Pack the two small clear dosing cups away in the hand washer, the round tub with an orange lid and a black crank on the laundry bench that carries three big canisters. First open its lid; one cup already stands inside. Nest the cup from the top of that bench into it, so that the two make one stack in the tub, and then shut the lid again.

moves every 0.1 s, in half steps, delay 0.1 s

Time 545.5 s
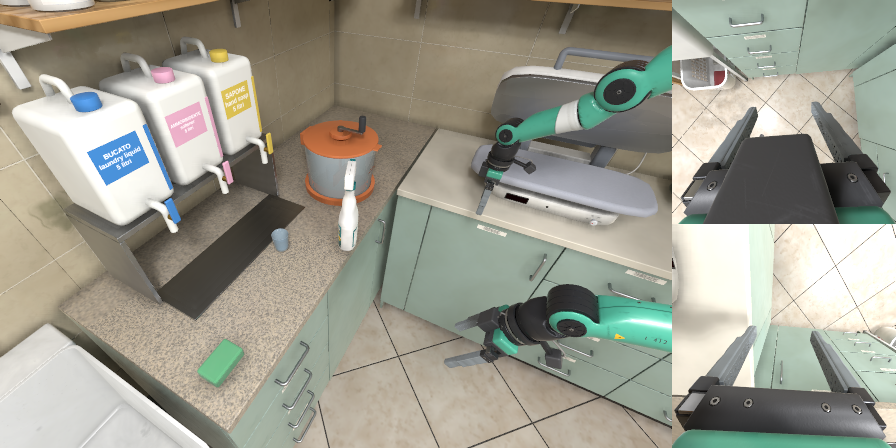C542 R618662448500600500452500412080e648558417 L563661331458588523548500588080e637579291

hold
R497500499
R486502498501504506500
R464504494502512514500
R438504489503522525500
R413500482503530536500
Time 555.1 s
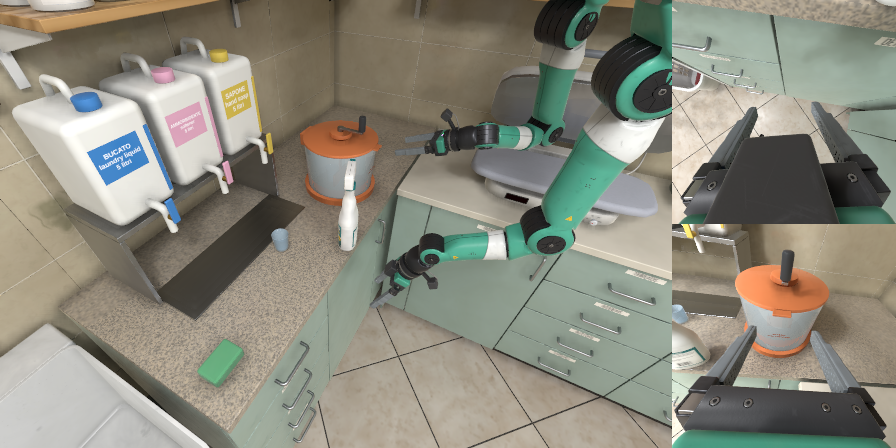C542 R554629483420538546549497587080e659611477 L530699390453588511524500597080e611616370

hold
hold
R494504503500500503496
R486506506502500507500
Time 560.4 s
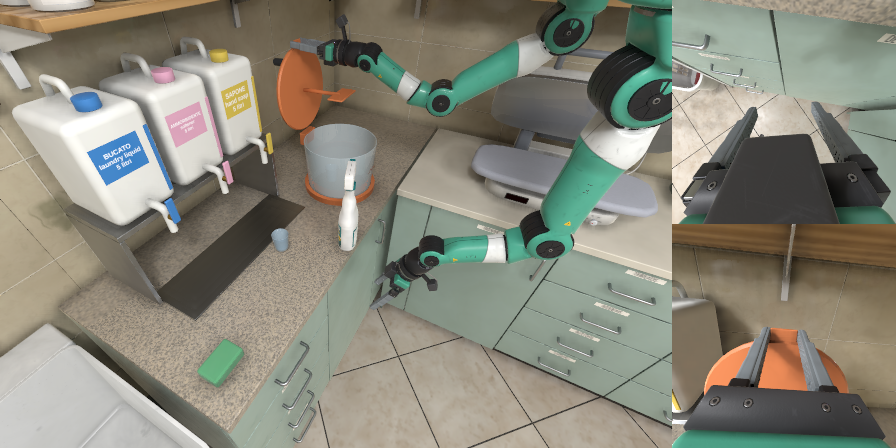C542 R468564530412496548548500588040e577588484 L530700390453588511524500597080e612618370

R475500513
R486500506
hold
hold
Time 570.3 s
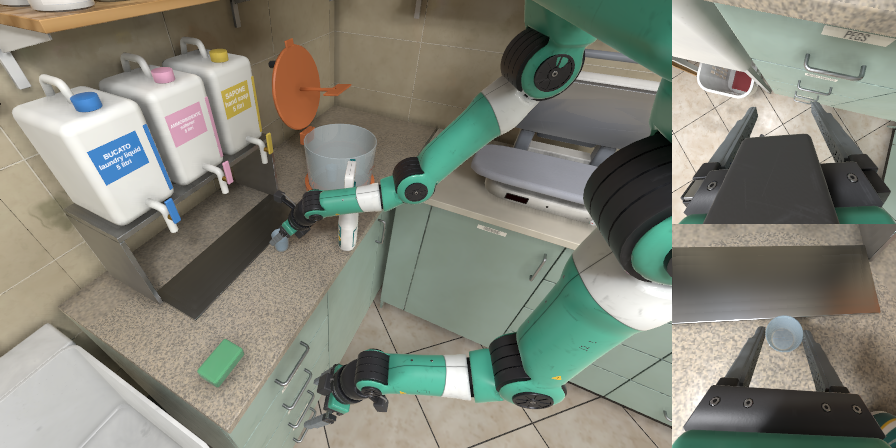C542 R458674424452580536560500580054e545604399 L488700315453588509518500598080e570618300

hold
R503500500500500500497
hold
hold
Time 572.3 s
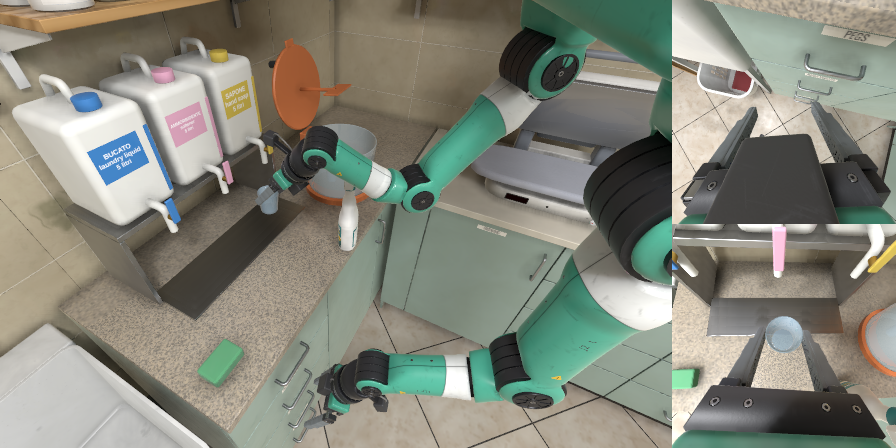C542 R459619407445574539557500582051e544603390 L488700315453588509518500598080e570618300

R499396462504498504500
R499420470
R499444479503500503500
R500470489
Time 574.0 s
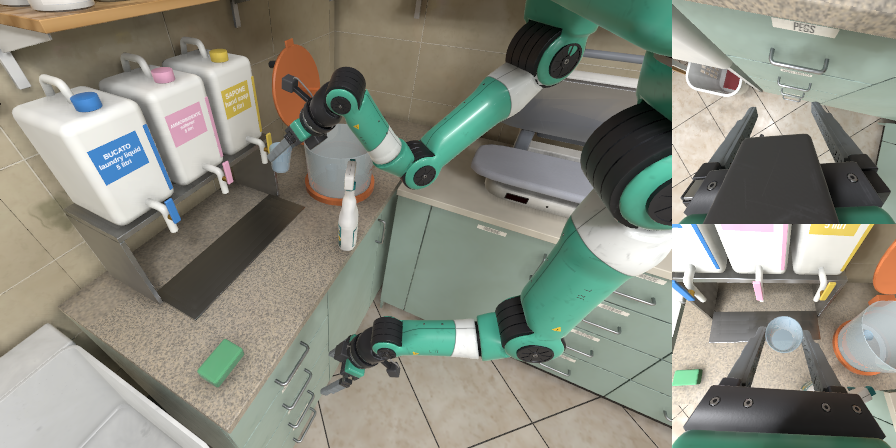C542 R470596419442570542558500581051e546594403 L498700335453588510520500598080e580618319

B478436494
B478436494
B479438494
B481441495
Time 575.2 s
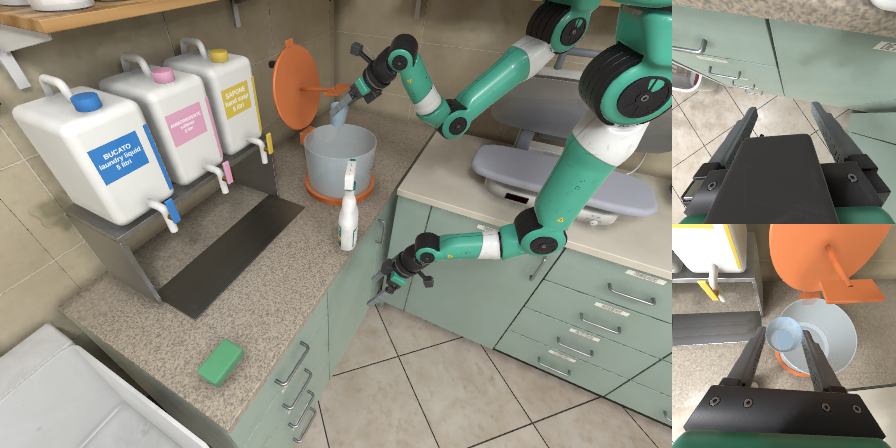C542 R503596476444570544561499579051e579594457 L528700392453588511523500597080e610618372

hold
hold
hold
R502510507
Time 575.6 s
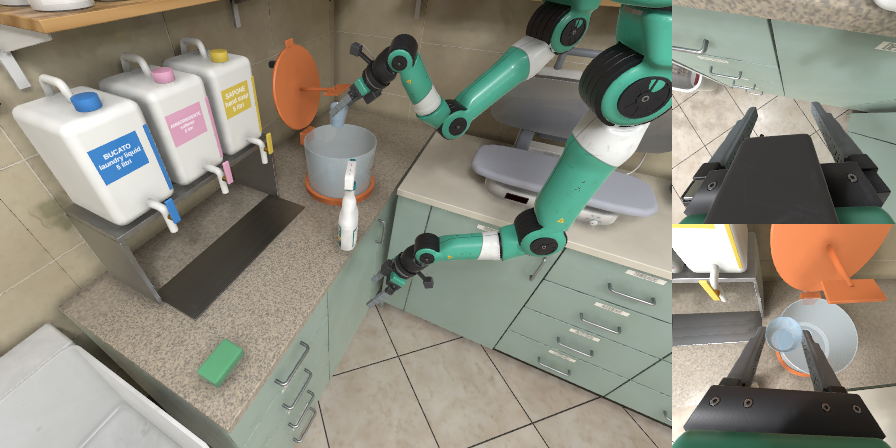C542 R503596476444570544561500579051e578594457 L528700391453588511523500597080e609618372

R505522518499502499500
R507542534497504497500
R511558548496506496500
R514576559495506493500
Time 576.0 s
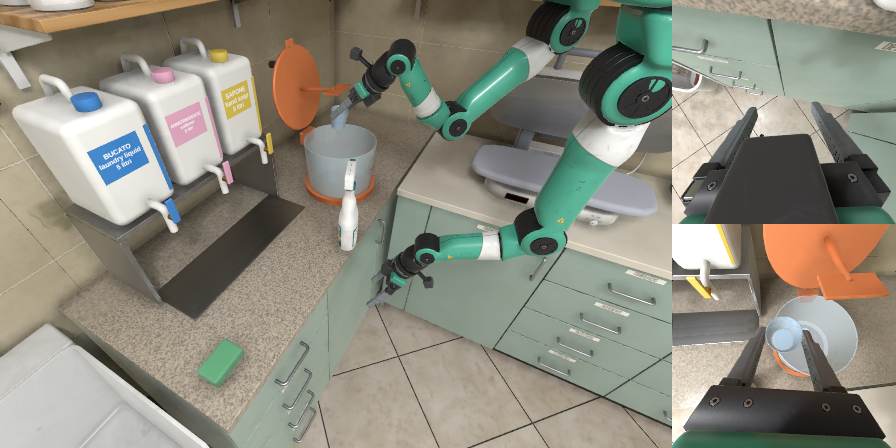C542 R503601479445571544562500578051e580596459 L528700391453588511523500597080e610618372

R517590567494506492500
R520600567494506495500
R523604564494508495500
R521608557494506495500
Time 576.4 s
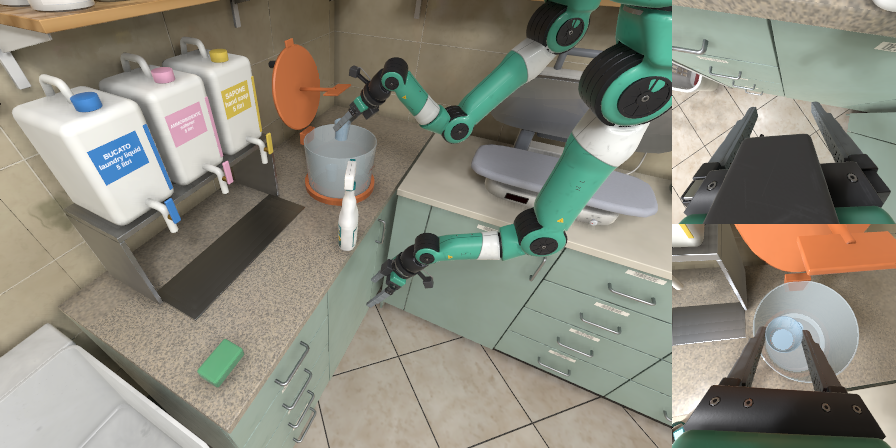C542 R506617491450575543565500576051e586602466 L528700392453588511523500597080e610618372

R516610550494506495500
R510604542494504495500
R507592534494502495500
R503568524496500496500
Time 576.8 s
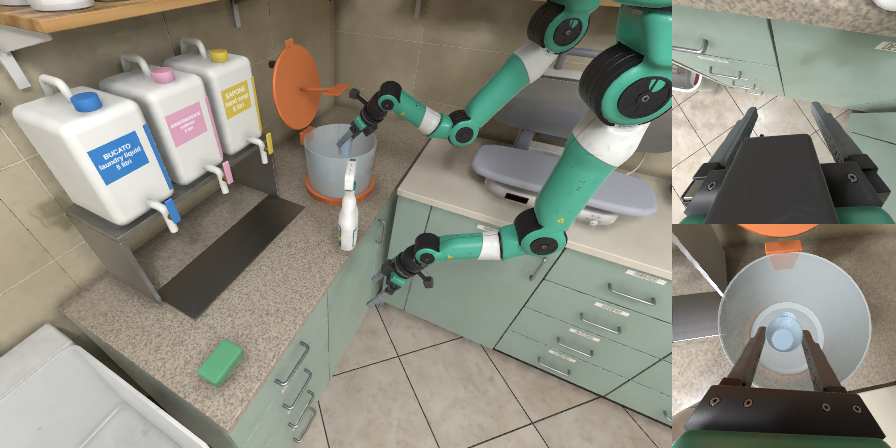C542 R509636500454578542568500574051e593607470 L528700392453588511523500597080e610618372

R499548516497500497500
R500526508
hold
hold
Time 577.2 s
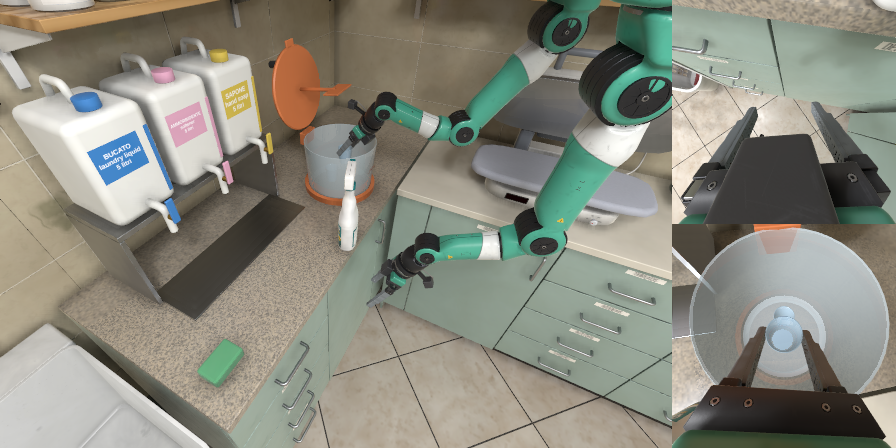C542 R509644503456580541568500573051e595608472 L528700392453588511523500597080e610618372

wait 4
R499498499
hold
hold
hold
R493506510500502500500
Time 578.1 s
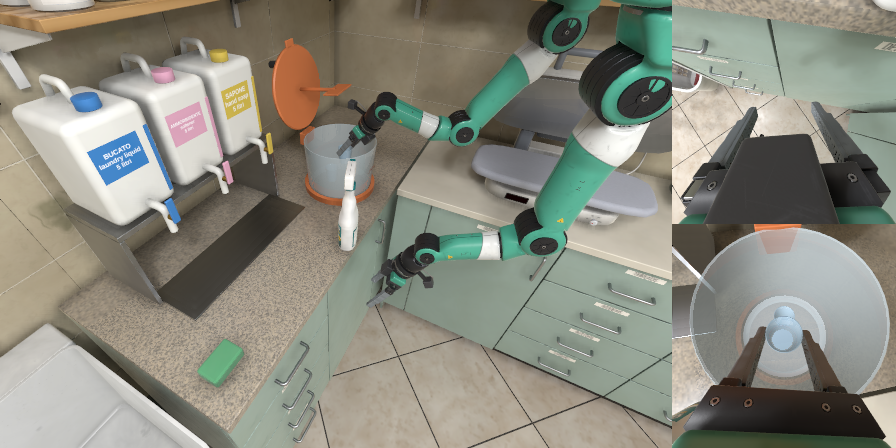C542 R509644503456580541568500573051e595608472 L528700392453588511523500597080e610618372

R485514522501504501500
R474524541503506503500
R464530554504506504500
R462532557504506504500
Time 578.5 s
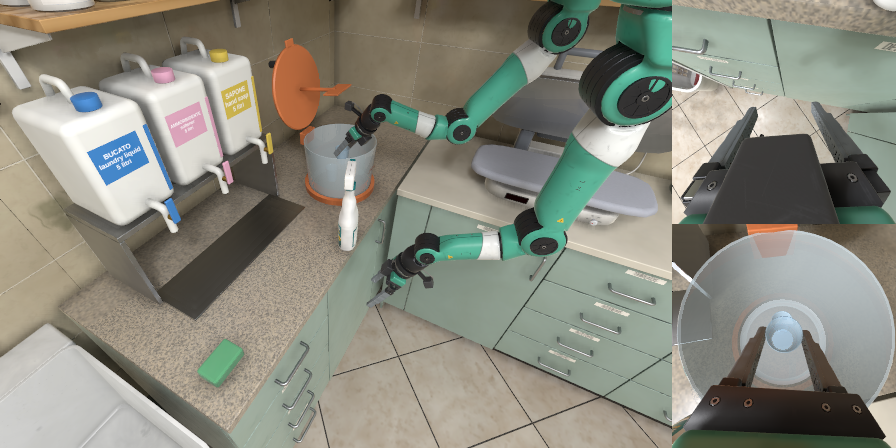C542 R506647507456579543570500572051e593606473 L528700391453588511523500597080e610618372

R460528550
R466520531501500501500
R474512514499496499500
R482512499496492496500
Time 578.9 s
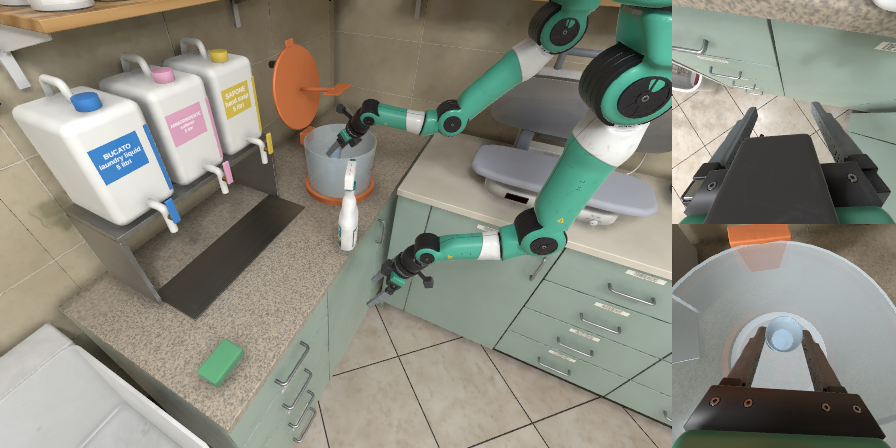C542 R499652515456578545571500570051e586602477 L528700392453588511523500597080e610618372

R488516492494492495500
R492522490
R497528494
R500530497
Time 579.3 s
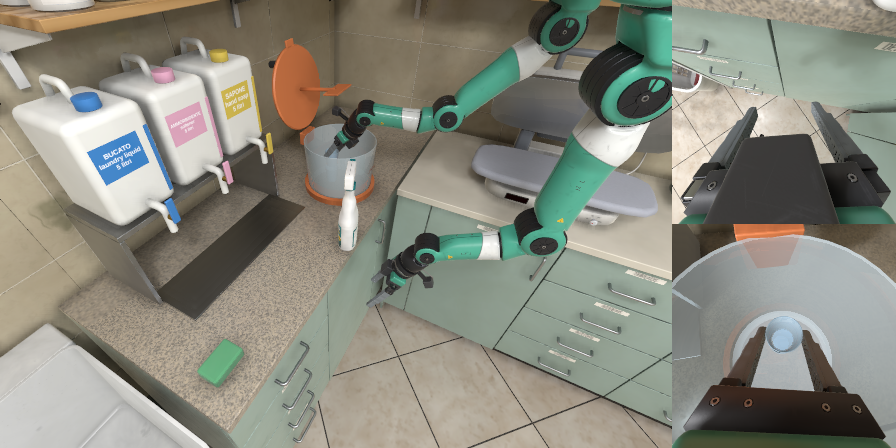C542 R497655514457580541568500573051e583599478 L528700392453588511523500597080e610618372

R500530500
R500528500
R500524500
hold
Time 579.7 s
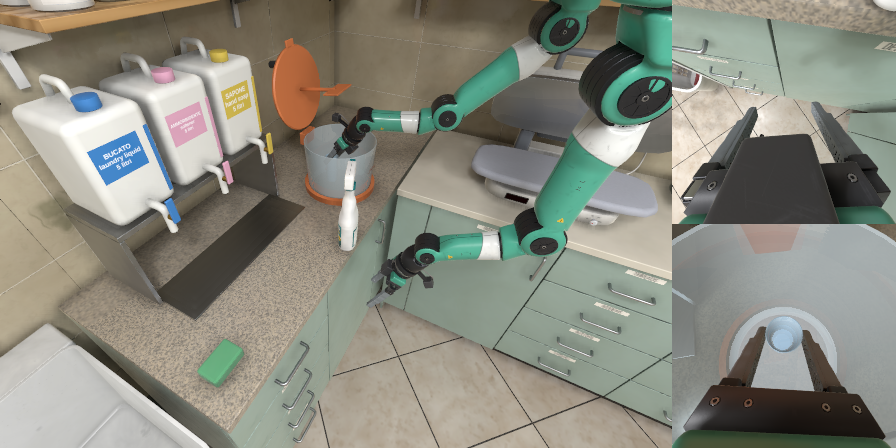C542 R497660514456580541568500573051e582598478 L528700392453588511523500597080e610618372

R500508500
hold
hold
R501500499
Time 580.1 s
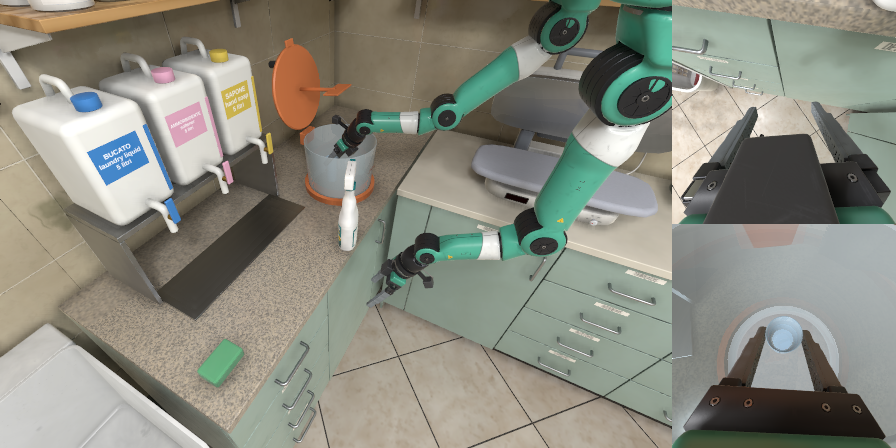C542 R497662514456580541568500573051e582598478 L528700392453588511523500597080e610618372

hold
hold
hold
R500500500500498500517
hold
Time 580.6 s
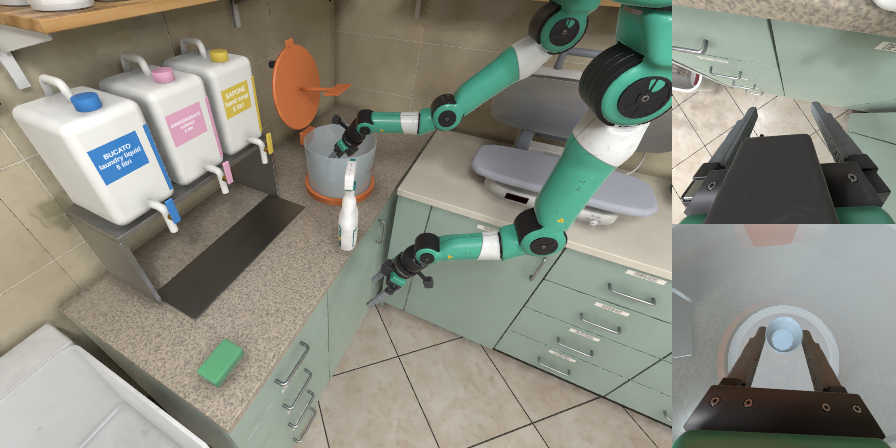C542 R497662514456580541568500573051e582598478 L528700392453588511523500597080e610618372

hold
hold
hold
hold
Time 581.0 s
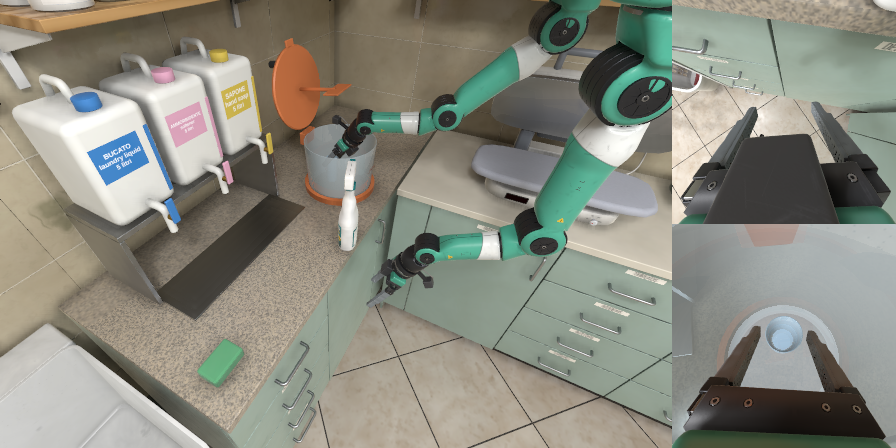C542 R497662514456580541568500574068e582598478 L528700392453588511523500597080e610618372

R500498500
R504492496
R510482492
R516468488501500501500
R523452486503500506500
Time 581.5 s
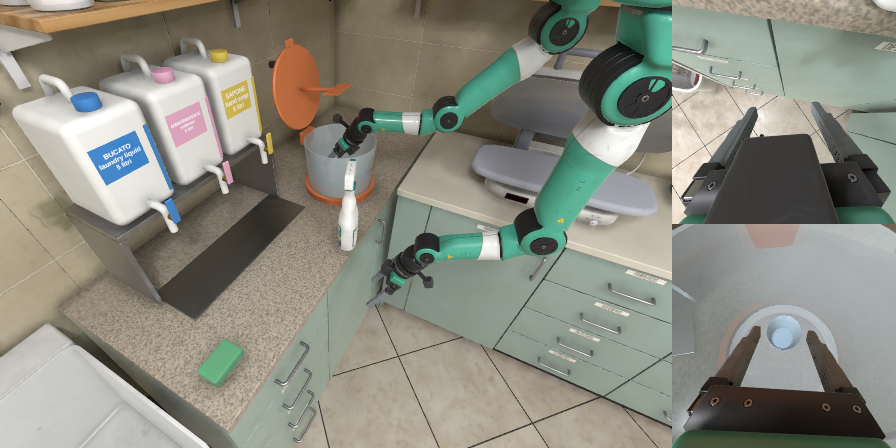C542 R498660513456580541567500574068e584599478 L528700392453588511523500597080e610618372

R532438483506498508500
R539424484509496511500
R543412485515496513500
R546402488516494518500
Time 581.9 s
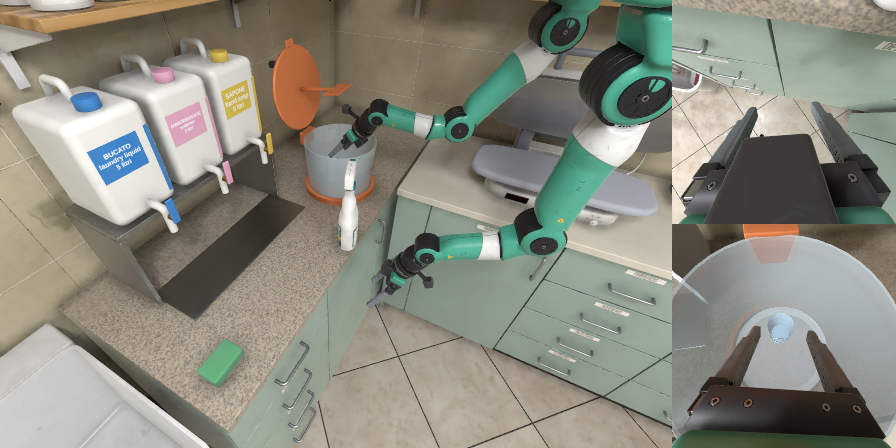C542 R504648510451576543566501575068e592606475 L528700392453588511523500597080e609618372

R552394491519494520500
R552386493521492525500
R551380495522492526500
R545376495524492527497
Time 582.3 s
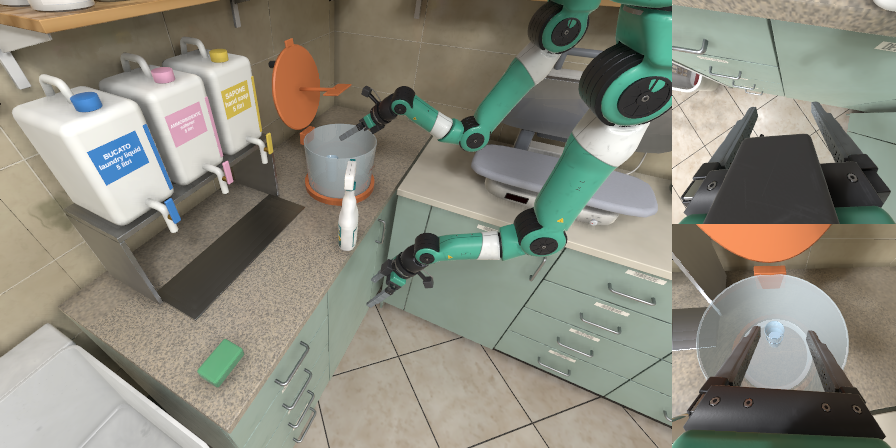C542 R513629508439563548563500578068e604612472 L528700392453588511523500597080e609618372

R538372497524494530500
R527368497525494531500
R510364498526496534500
R489364503526496534500
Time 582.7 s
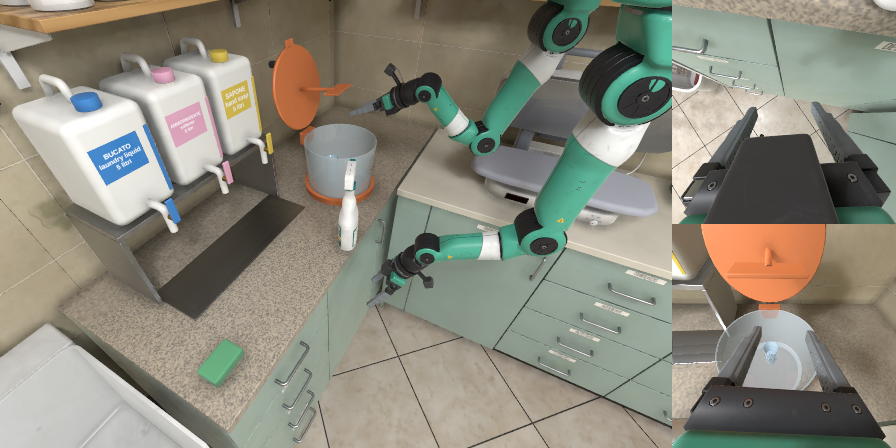C542 R519606507427544553559500581065e612615471 L528700392453588511523500597080e609618372

R465368509526496534500
R441380517524494533497
R422396526523494532500
R407414534520492529500
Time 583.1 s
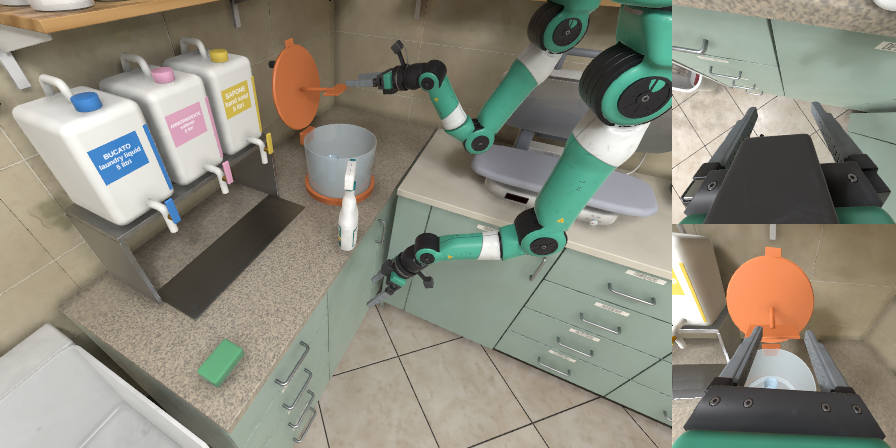C542 R513583509419520555557500582062e607613471 L528700391453588511523500597080e610618372

R397430541517490526500
R392444547514488523500
R389454550512488519500
R393462549509490517500
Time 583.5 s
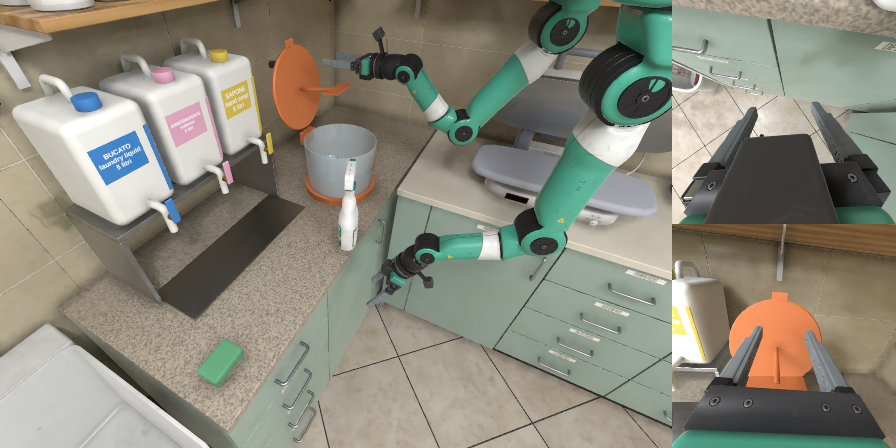C542 R494571517415502552552500585062e596608475 L528700392453588511523500597080e610618372

R403470547508492512500
R420480540505494510500
R442488531
R461494519
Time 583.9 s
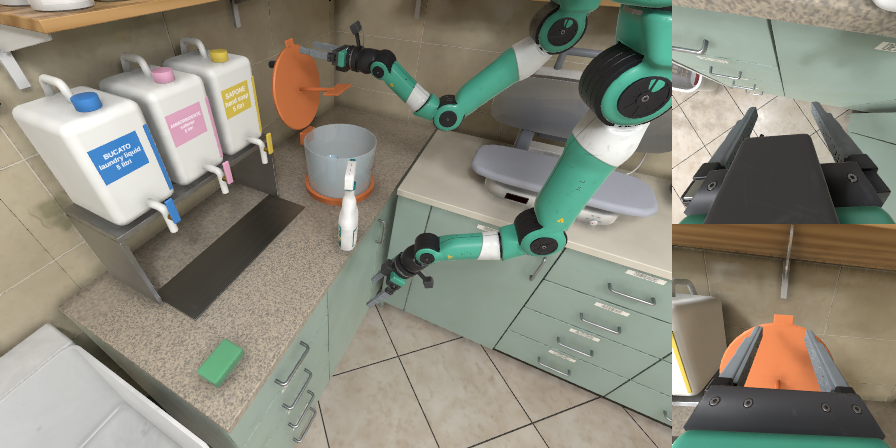C542 R478566525413493548548500588062e585600481 L528700392453588511523500597080e610618372

hold
hold
hold
hold
hold
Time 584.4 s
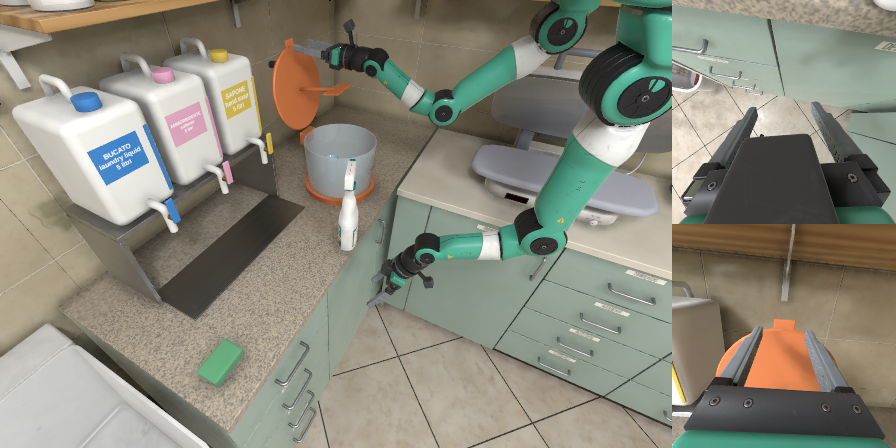C542 R474565526412493548548500588062e581596482 L528700392453588511523500597080e610618372

hold
R492500506500500500497
R481500512
R466498520
R457496523
R459496522
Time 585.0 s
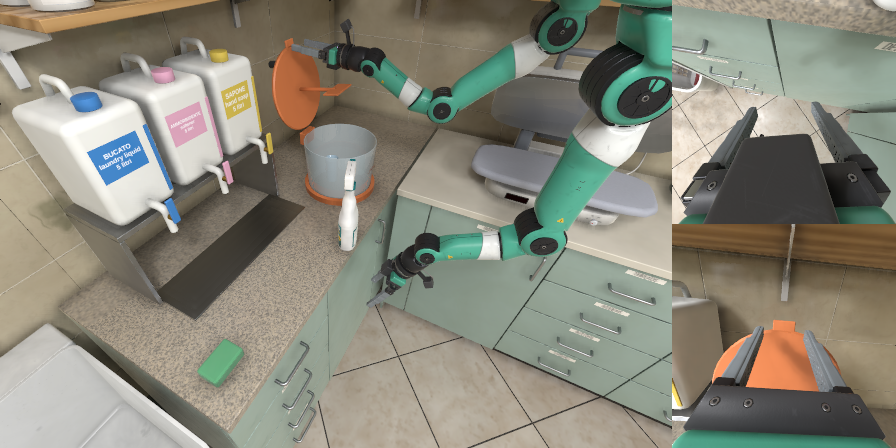C542 R471565528412493548548500588059e579594484 L528700392453588511523500597080e610618372

R467496518
R474498514
R479500511
R486500506
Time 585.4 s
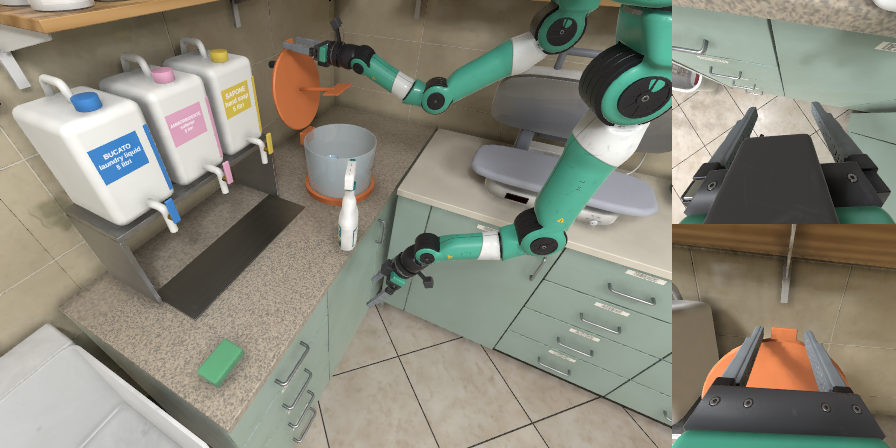C542 R465565532412493548548500588059e575588486 L528700392453588511523500597080e610618372

hold
hold
R500498500500500500495
hold
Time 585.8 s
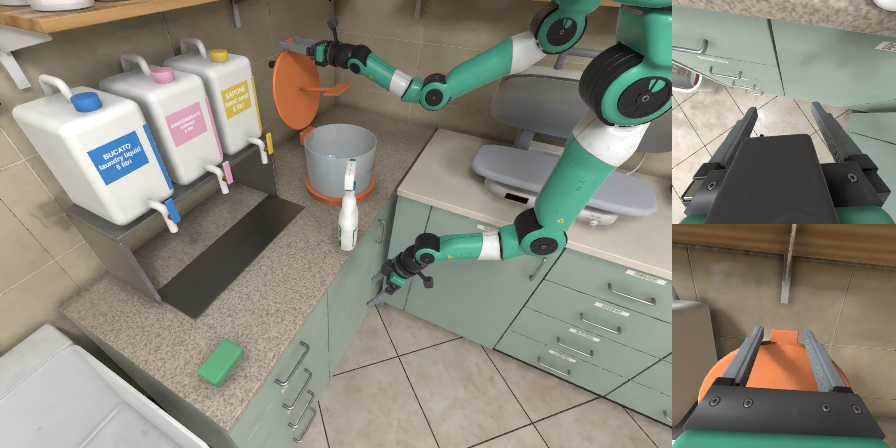C542 R463565532412493548548500588059e573586486 L528700392453588511523500597080e610618372

hold
R500500500500500500495
hold
R500500500500500500495
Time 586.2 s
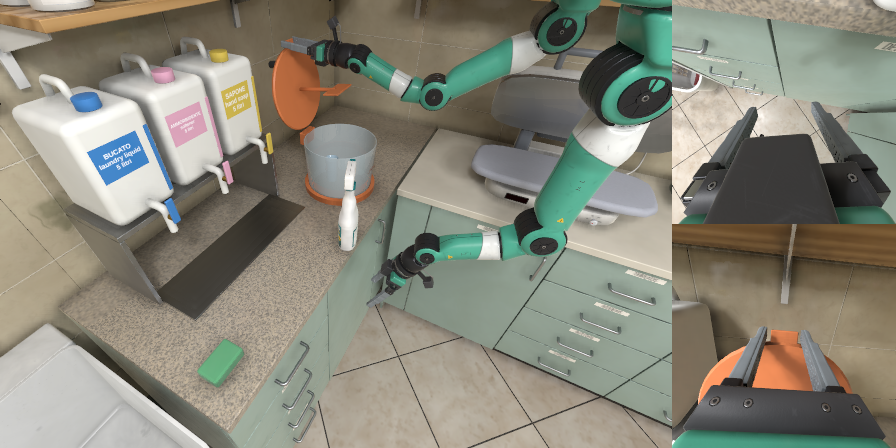C542 R463565532412493548548500588049e573586486 L528700392453588511523500597080e610618372

hold
R500500500500500500495
hold
R500500500500500500495
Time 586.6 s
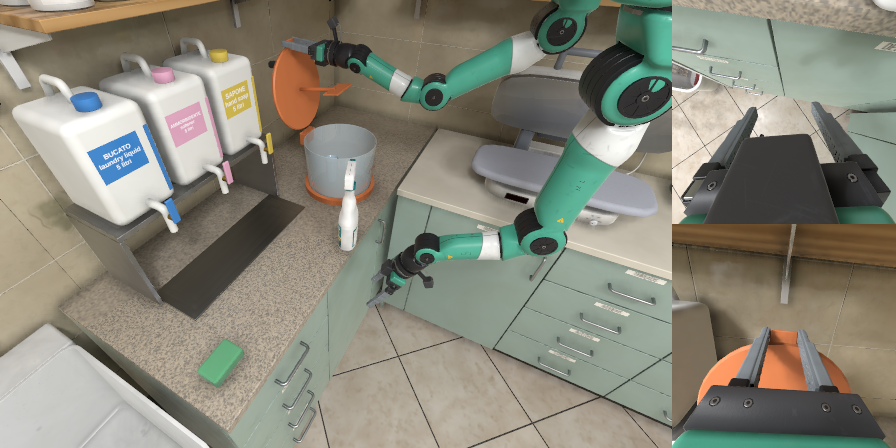C542 R463565532412493548548500588040e573586486 L528700392453588511523500597080e610618372

hold
hold
R501500499
R508500494
R518498489499500499500
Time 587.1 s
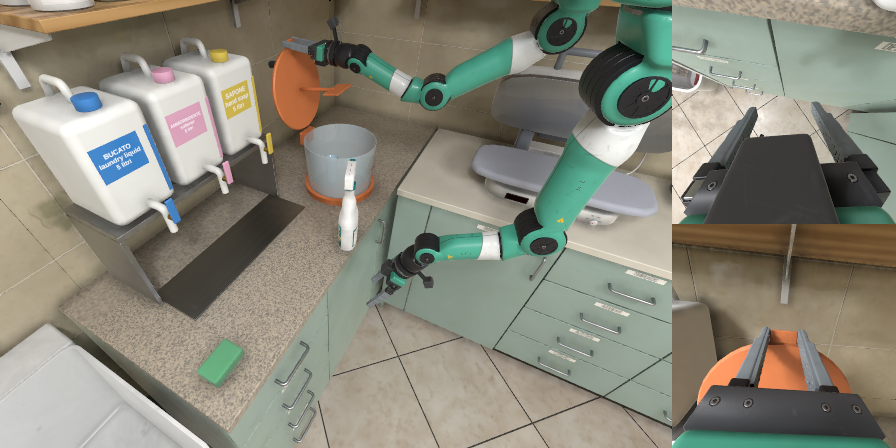C542 R463565532412493548548500588040e573586486 L528700392453588511523500597080e610618372

R536496479498500496500
R552496469497500494500
R574500457495500493500
R590504449495500493500
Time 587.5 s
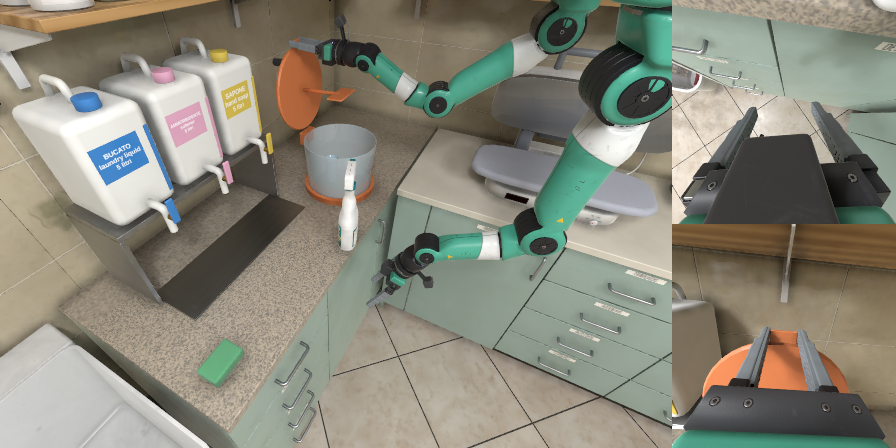C542 R470564529412495548548500588040e577591484 L528700392453588511523500597080e609618372

R599512445495500490500
R604520443495500490500
R605530441495500490500
R602538442495500490500
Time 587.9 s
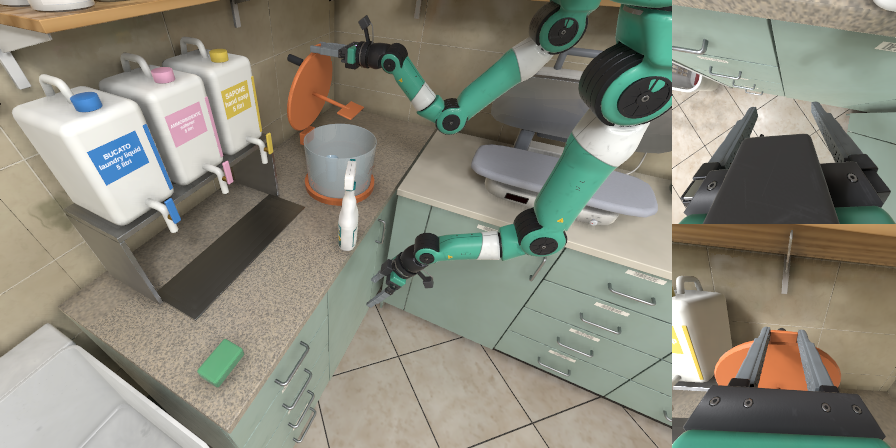C542 R488566519412501548548500588040e587602479 L528700392453588511523500597080e609618372

R599548445495500490500
R595556446495500490500
R594566448495500490500
R590574449494500489500
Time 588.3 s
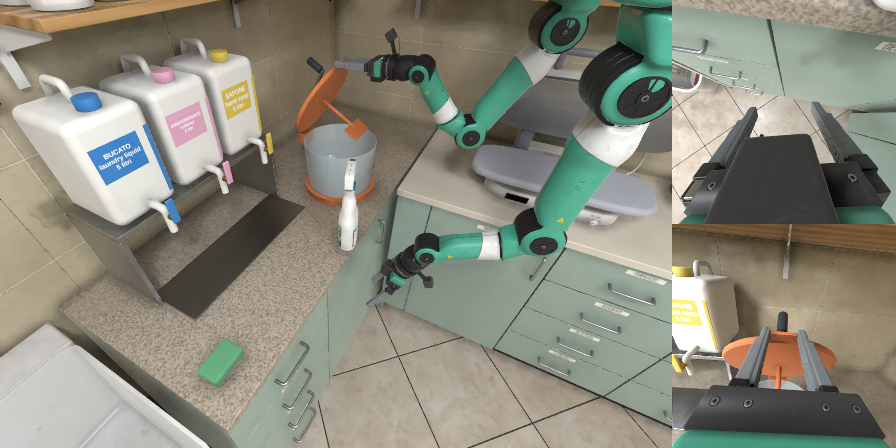C542 R506574509413506548548500588040e601611474 L528700392453588511523500597080e609618372

R583582454494500489500
R577588457494500489500
R572594460494500489500
R566602463494500489500
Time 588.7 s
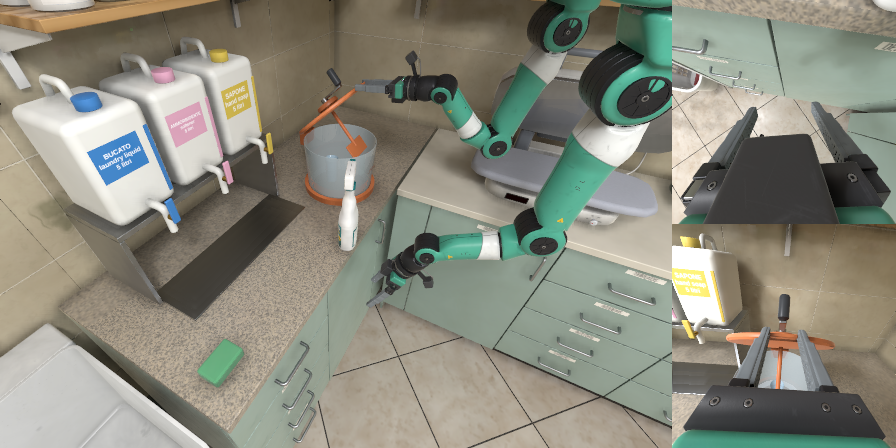C542 R521589501413513548548501588040e620617470 L528700392453588511523500597080e609618372

R558606466495498487500
R551612471497498489500
R544616475497500489500
R536618479494500489500
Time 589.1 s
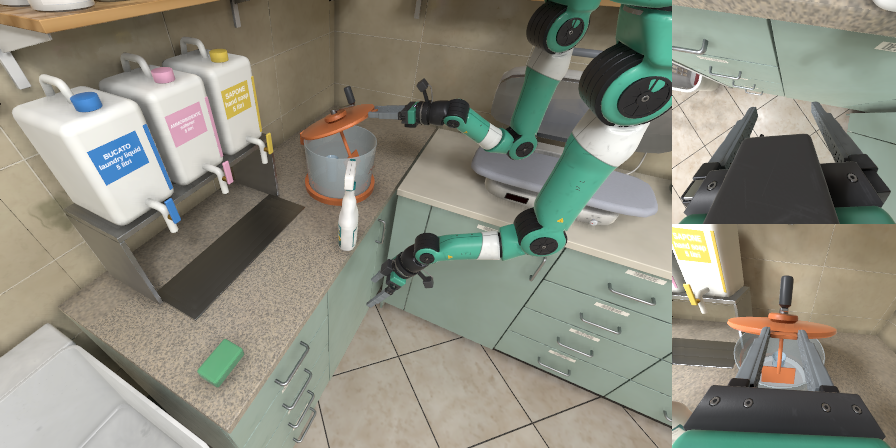C542 R531608495414519547548500588040e639618470 L528700392453588511523500597080e609618372

R528614485494500489500
R518602489495500490500
R511582494495500493500
R507560495497500494500
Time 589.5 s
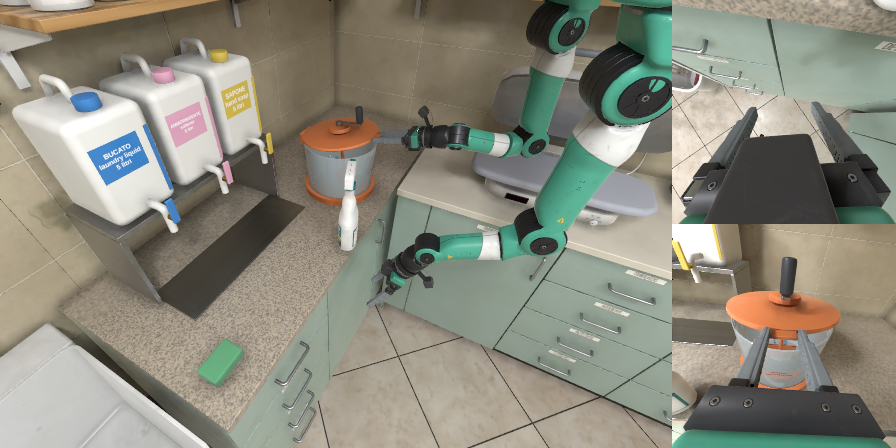C542 R535627493415525547548500588040e648616471 L528700391453588511523500597080e609618372

R506542497
R504532498498500496500
R504520498
hold
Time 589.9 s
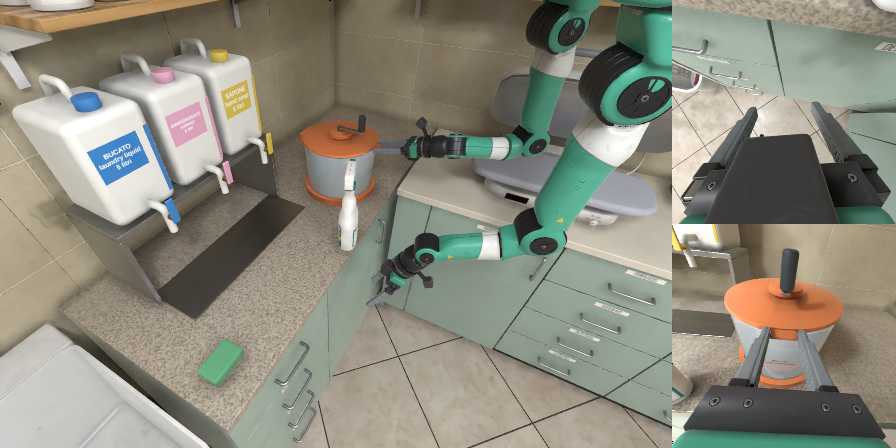C542 R536635493415527546548500588040e648616472 L528700392453588511523500597080e610618372

hold
hold
R503506500499500499516
hold
hold
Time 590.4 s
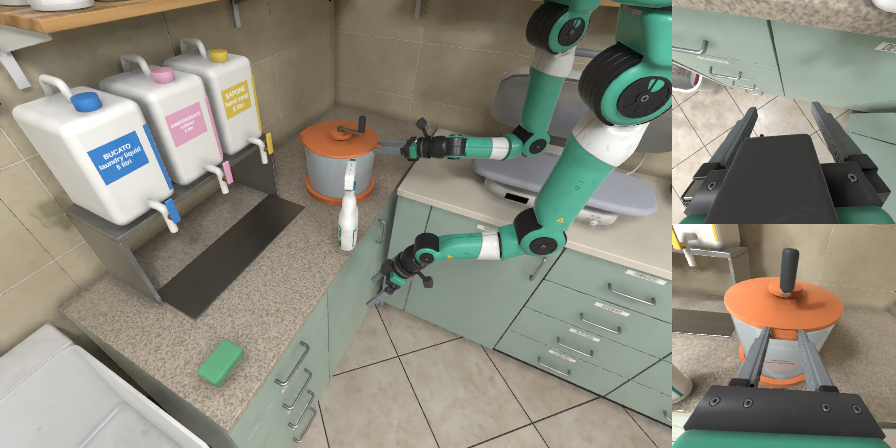C542 R536635493415527546548500588041e648616472 L528700392453588511523500597080e610618372

hold
R501498499
R508496494
R519492488500500500504
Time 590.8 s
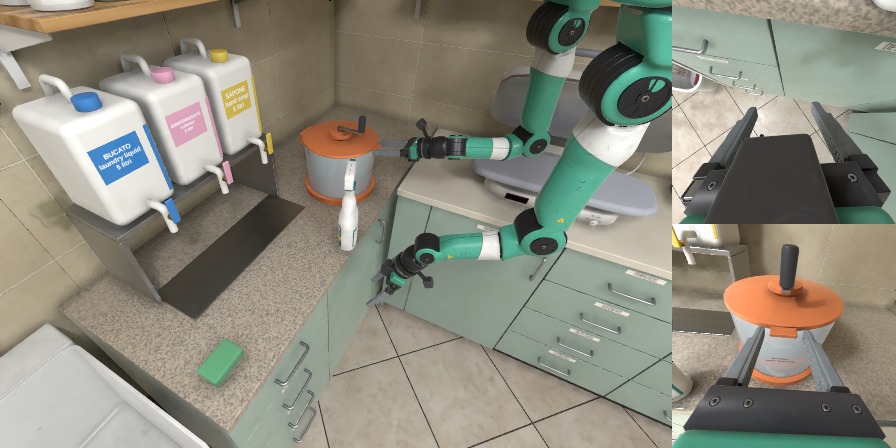C542 R536636492416527546548500588056e649616472 L528700392453588511523500597080e610618372

R534482480
R550472472500500500511
R565458464
R572450460500500500507
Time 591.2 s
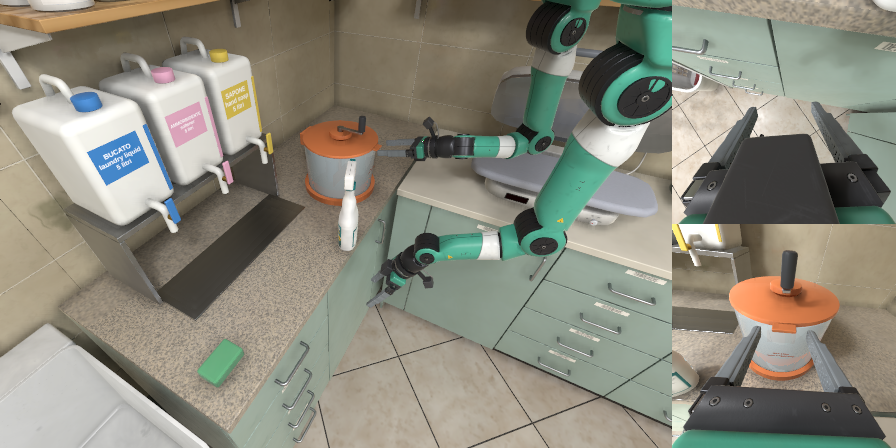C542 R542633489416528546548500588069e653615474 L528700392453588511523500597080e609618372

R566448463
R555454469500500500503
R540466480
R528476487
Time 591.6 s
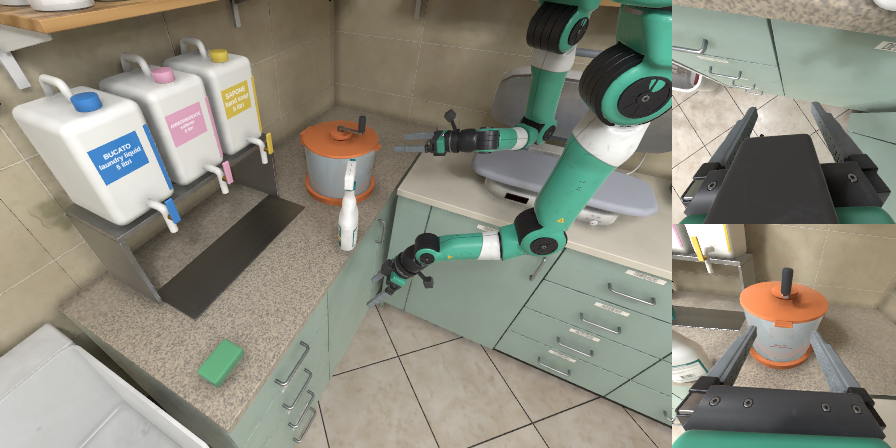C542 R554624483416528546548500588079e657612485 L528700392453588511523500597080e609618372

R514488494
R506494497
hold
hold
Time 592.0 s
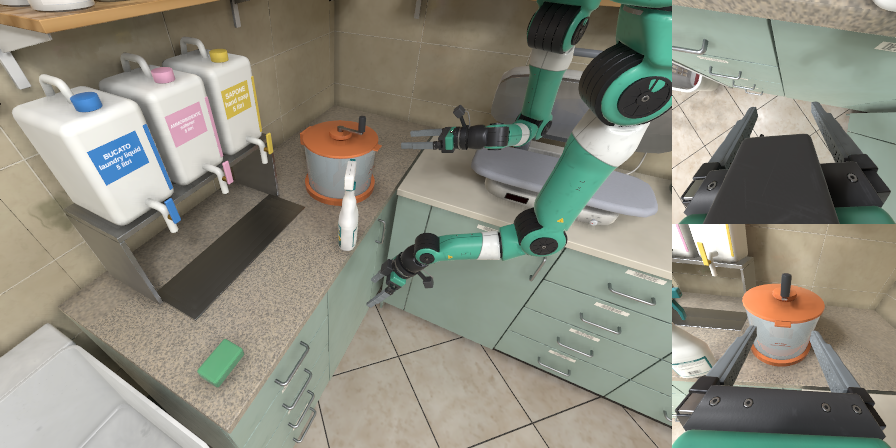C542 R557621481416528546548500588079e657611489 L528700392453588511523500597080e610618372

hold
hold
hold
hold
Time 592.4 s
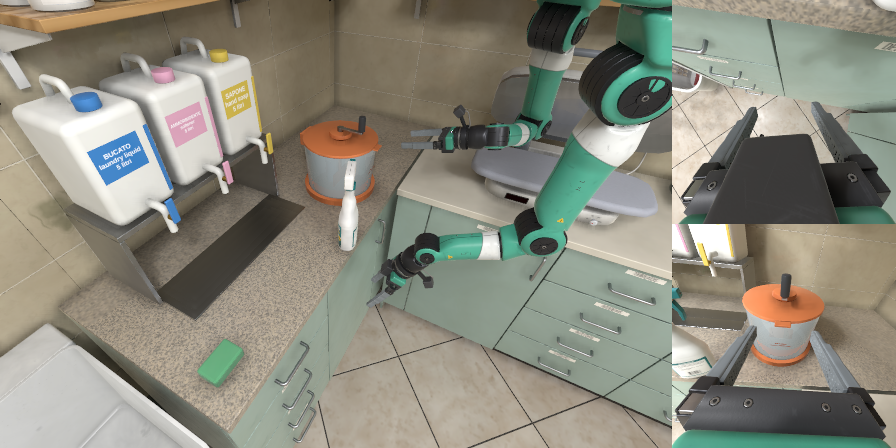C542 R557621481416528546548500588079e657611489 L528700392453588511523500597080e610618372

hold
hold
hold
hold
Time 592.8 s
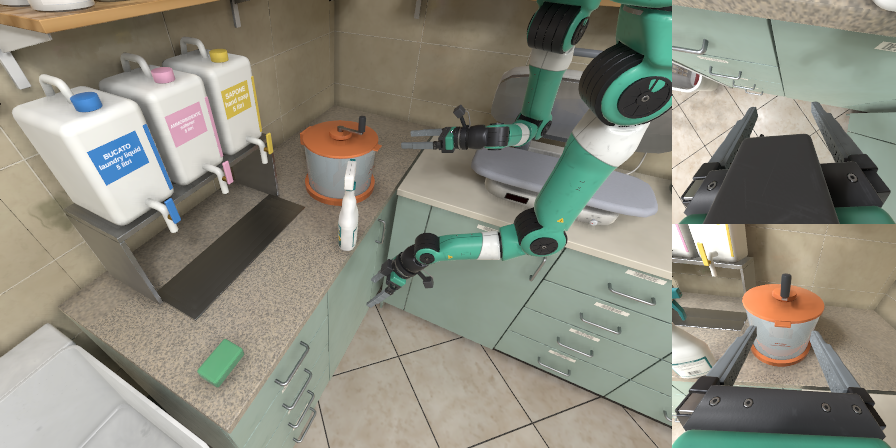C542 R557621481416528546548500588079e656611489 L528700392453588511523500597080e610618372

done
